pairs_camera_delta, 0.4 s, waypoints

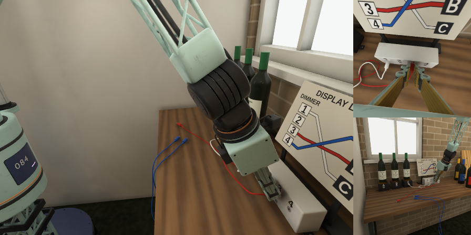R 251 194 489, 52 72 46, 7 50 -87, 13. Camera 466, -6 -90 -44

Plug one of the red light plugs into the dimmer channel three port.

position x=+0 y=+0 z=+0 rotation rx=+0.3 ry=-0.1 rz=+0.1 grip=+15
